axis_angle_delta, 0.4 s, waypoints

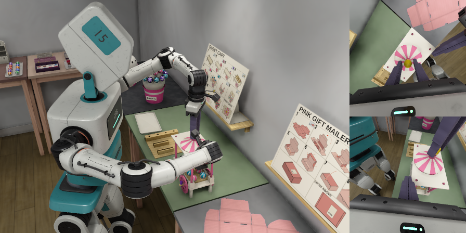R 436 -22 213, -34 62 -70, 88 48 0, 0. L 459 98 277, 0 0 -100, -25 -97 0, 40. Base. Camera 481 -1050 1054, -8 85 -52, 99 10 1

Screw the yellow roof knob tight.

right position: 0.0 0.0 0.0; gripper: 0.5
left position: 0.0 0.0 0.0; rotation: 0.00 0.00 1.00 49.9
base: 0.0 0.0 0.0
